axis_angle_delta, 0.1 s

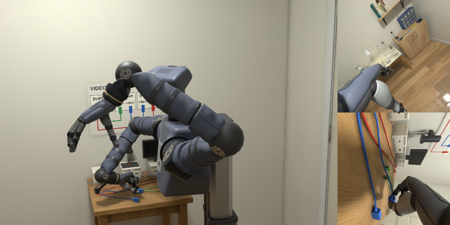R 199 -458 44, -77 16 -62, -29 -95 11, 0, tips 15 36 124, 16 57 125, 6 44 67, -10 40 59, -21 40 54. L 337 402 548, 0 0 -100, -100 0 0, 96, tips 15 12 123, 21 -106 124, 4 -106 125, -13 -107 122, -28 -104 102. Base. Camera 254 1545 880, -11 -97 -21, -99 12 -3

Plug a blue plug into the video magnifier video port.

right position: 0.0 0.0 0.6; rotation: 0.02 0.11 0.99 3.4; gripper: 0.0; thumb: 0.1 1.2 -0.4; index: 0.2 -1.2 -0.5; middle: 0.0 0.0 -0.2; ring: 0.0 0.1 -0.2; little: 0.0 0.1 -0.2
left position: 0.0 0.0 0.0
base: 0.0 0.0 0.0
